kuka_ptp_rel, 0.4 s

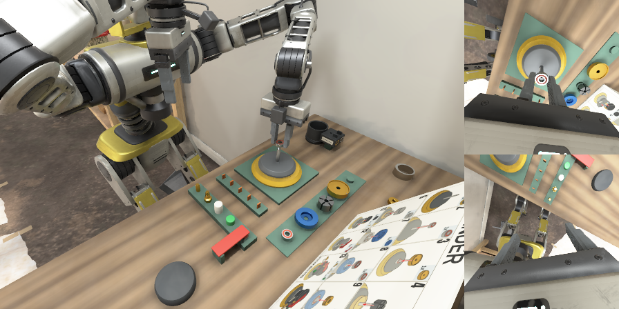R joints 118 24 -69 121 -51 102 -103, 229 -52 1072, 0 0 -100, 50 -87 0, 92. L joints 114 38 -112 113 105 -77 -16, 395 130 898, 0 0 -100, 100 8 0, 25. Torso joints 318. Base. Camera 639 -371 1289, -50 60 -63, 78 63 -1

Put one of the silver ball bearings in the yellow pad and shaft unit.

R: PTP_REL {A1 -0.12, A2 0.05, A3 -0.08, A4 0.24, A5 -0.13, A6 -0.15, A7 0.07}
L: PTP_REL {A1 -3.28, A2 -0.98, A3 -3.45, A4 0.29, A5 -4.31, A6 4.62, A7 1.29}
L: GRIP(23.0)
SET_torso({t1 1.4})
